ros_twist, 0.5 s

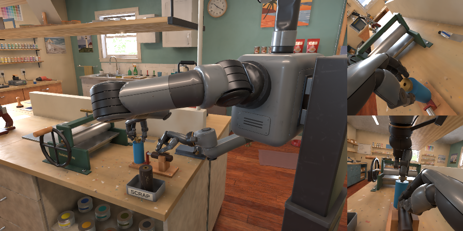R 457 155 104, 39 62 -68, 86 1 51, 0, tips 16 40 123, 24 49 124, 6 50 124, -13 41 62. L 558 197 141, -1 -1 -100, -97 -26 1, 39, tips 17 -19 124, 26 -75 125, 6 -74 124, -13 -41 66. Base. Camera -234 692 529, 71 -64 -29, -67 -74 -1

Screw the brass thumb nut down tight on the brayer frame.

right_twist: {linear: {x: 0.000, y: 0.000, z: 0.000}, angular: {x: 0.00, y: 0.00, z: 0.00}}
right_gripper: {position: 0.000}
right_thumb: {thumb_x: 0.000, thumb_y: 0.000, thumb_z: 0.000}
right_index: {index_x: 0.000, index_y: 0.000, index_z: 0.000}
right_middle: {middle_x: 0.000, middle_y: 0.000, middle_z: 0.000}
right_ring: {ring_x: 0.000, ring_y: 0.000, ring_z: 0.000}
left_twist: {linear: {x: 0.002, y: 0.001, z: 0.002}, angular: {x: 0.03, y: -0.02, z: 1.36}}
left_gripper: {position: 0.026}
left_thumb: {thumb_x: 0.000, thumb_y: -0.024, thumb_z: -0.002}
left_index: {index_x: -0.001, index_y: 0.013, index_z: -0.002}
left_middle: {middle_x: 0.000, middle_y: 0.013, middle_z: -0.001}
left_ring: {ring_x: 0.000, ring_y: 0.000, ring_z: -0.002}
cmd_vel: {linear: {x: 0.000, y: 0.000}, angular: {z: 0.000}}
